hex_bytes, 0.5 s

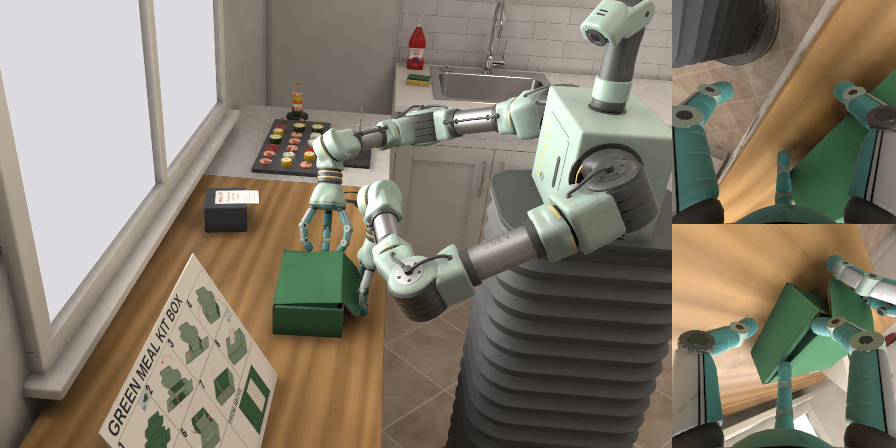R 11 811 1366, -3 85 -53, -5 -53 -85, 66, tips 0 -41 146, 36 22 147, -35 21 147. L 136 859 1244, 7 100 -1, -53 3 -84, 117, tips 0 66 147, 57 -33 147, -57 -34 147. Base. Camera 1765, 2 48 88, 100 -5 0

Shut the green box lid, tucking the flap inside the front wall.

8008008008008008008FF8008008007F87F17FC7F27FD7F776A8416137E47D57E42A380080F7F98008008007F47FD806800800800
